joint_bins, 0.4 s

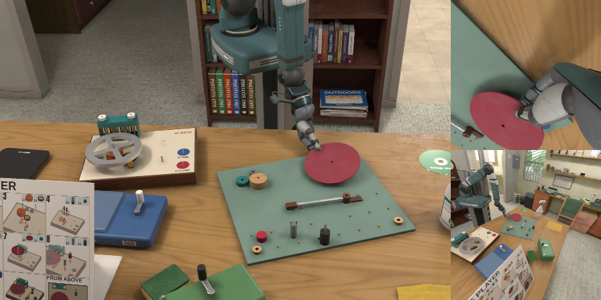R joints -95 46 130 -38 -170, 35 507 47, 2 98 -20, -13 -20 -97, 0, tips 15 42 124, 19 54 125, 7 53 125. Torso joints 624. Base. Camera 680 1598 924, -26 -78 -57, -93 36 -6

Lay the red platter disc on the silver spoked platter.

128 118 136 120 128 0 128 128 128 128 128 128 129 128 129 128 128 128 128
